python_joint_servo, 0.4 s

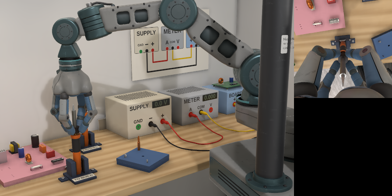R joints -6 -66 45 61 0 74 -165, 380 487 148, 0 0 -100, -55 -84 0, 23, tips 0 -21 158, 21 0 158, 0 21 157, -21 0 157. Torso joints 580. Base. Camera -683 594 477, 93 -28 -23, -29 -96 -2
arm.servo_j([-0.102, -1.148, 0.781, 1.065, -0.003, 1.298, -2.878])
arm.gripper.move(0.023)
arm.move_thumb(0.000, -0.021, 0.158)
arm.move_index(0.021, 0.000, 0.158)
arm.move_middle(0.000, 0.021, 0.157)
arm.move_ring(-0.021, 0.000, 0.157)
torso.move(0.580)
base.move(0.000, 0.000, 0.000)

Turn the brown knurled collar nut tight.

arm.servo_j([-0.109, -1.139, 0.770, 1.082, -0.005, 1.291, -2.552])
arm.gripper.move(0.007)
arm.move_thumb(0.000, -0.015, 0.156)
arm.move_index(0.014, 0.000, 0.154)
arm.move_middle(0.000, 0.014, 0.155)
arm.move_ring(-0.015, 0.000, 0.155)
